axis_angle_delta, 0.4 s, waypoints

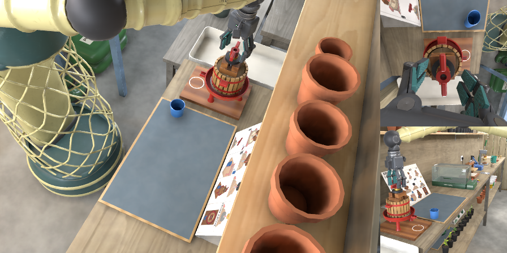R 735 312 259, -1 0 -100, -98 17 1, 76. Base. Camera 962 -488 1010, -22 49 -84, 86 51 8

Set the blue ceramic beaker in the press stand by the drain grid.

position: -1.9 -3.2 4.3; rotation: -0.41 -0.01 0.91 18.8
base: 0.0 0.0 0.0
